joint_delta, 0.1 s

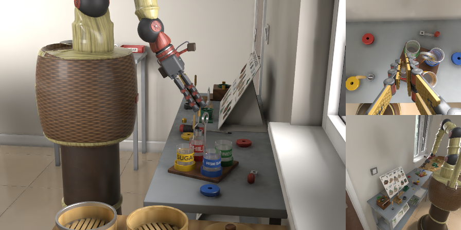R joints 52 11 44 104 94 25 39, 449 -350 200, 55 -1 -84, -2 -100 0, 8. Torso joints 424. Camera 472 -1832 603, -7 96 -29, 100 7 1

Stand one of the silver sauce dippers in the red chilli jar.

R500505521483519501479492
